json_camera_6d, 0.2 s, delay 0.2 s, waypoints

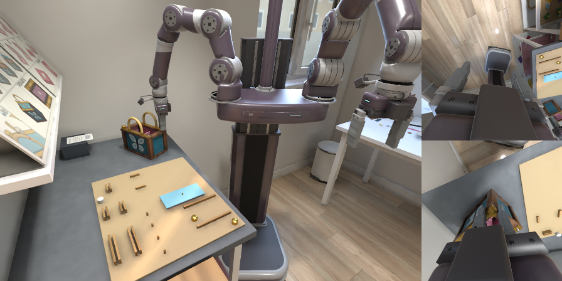R -239 -69 1096, -1 89 45, 35 42 -84, 29. L 413 3 565, -1 89 45, -100 -1 -2, 94. Base. Camera 578, 1 -89 -45
{"right": {"position": [-0.239, -0.069, 1.096], "rotation": [0.937, -0.145, 0.319, 0.350, 0.425, -0.835], "gripper": 0.029}, "left": {"position": [0.413, 0.003, 0.565], "rotation": [0.012, 0.454, -0.891, -1.000, -0.006, -0.016], "gripper": 0.094}, "base": [0.000, 0.000, 0.000]}

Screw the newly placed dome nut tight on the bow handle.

{"right": {"position": [-0.238, -0.069, 1.095], "rotation": [0.659, -0.331, 0.676, 0.752, 0.303, -0.585], "gripper": 0.029}, "left": {"position": [0.413, 0.004, 0.565], "rotation": [0.011, 0.454, -0.891, -1.000, -0.007, -0.016], "gripper": 0.094}, "base": [0.000, 0.000, 0.000]}
